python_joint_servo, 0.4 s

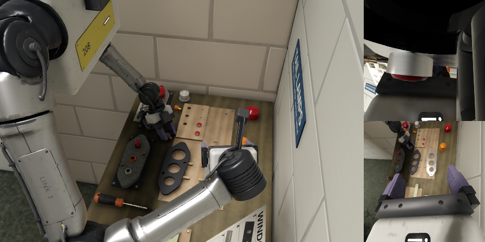R joints 20 30 -27 110 -91 86 -61, 407 -102 379, -21 80 -56, 97 25 -1, 94. L joints -36 22 -12 92 -138 24 -45, 168 257 17, 44 -32 -84, 59 81 0, 34. Torso joints 692. Camera 423 -656 1010, -15 70 -70, 98 20 -1
right.servo_j([0.344, 0.519, -0.479, 1.916, -1.593, 1.493, -1.056])
right.gripper.move(0.094)
left.servo_j([-0.632, 0.376, -0.201, 1.607, -2.411, 0.416, -0.791])
left.gripper.move(0.034)
torso.move(0.692)

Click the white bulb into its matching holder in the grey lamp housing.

left.gripper.move(0.000)
